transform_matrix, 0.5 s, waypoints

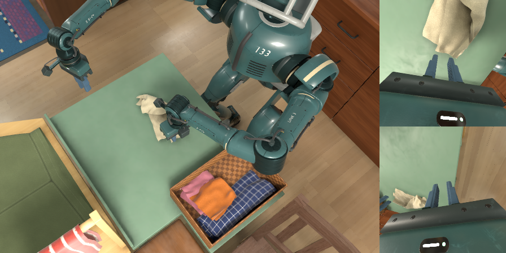R 587 -281 100, 0 26 -97, 25 -93 -25, 20. L 424 42 47, -1 0 -100, -100 5 1, 25. Base. Camera 734 437 1212, -28 -31 -91, -79 61 4
right matrix: 0.967 0.253 -0.001 0.587 0.245 -0.934 0.259 -0.281 0.064 -0.251 -0.966 0.100; gripper: 0.020
left matrix: -0.045 -0.999 -0.009 0.424 -0.999 0.045 0.002 0.042 -0.002 0.009 -1.000 0.047; gripper: 0.025
base: 0.000 0.000 0.000

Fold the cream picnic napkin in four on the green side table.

right matrix: 0.970 0.245 0.002 0.587 0.236 -0.937 0.258 -0.281 0.065 -0.250 -0.966 0.100
left matrix: 0.007 -1.000 -0.009 0.421 -1.000 -0.007 0.002 0.038 -0.002 0.009 -1.000 0.043
